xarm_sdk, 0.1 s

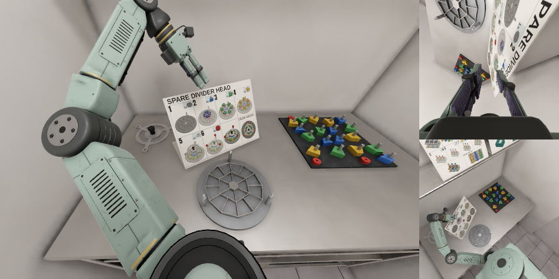R 747 23 321, 0 -57 -82, 78 51 -35, 30. Base. Camera 239 -2 508, 73 -2 -68, -2 -100 0
arm.set_servo_cartesian([747.2, 23.1, 320.6, -156.7, 26.6, 134.3])
arm.set_gripper_position(212)
base.move(0.0, 0.0, 0.0)

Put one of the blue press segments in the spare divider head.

arm.set_servo_cartesian([712.1, 17.9, 310.7, -163.8, 19.0, 130.6])
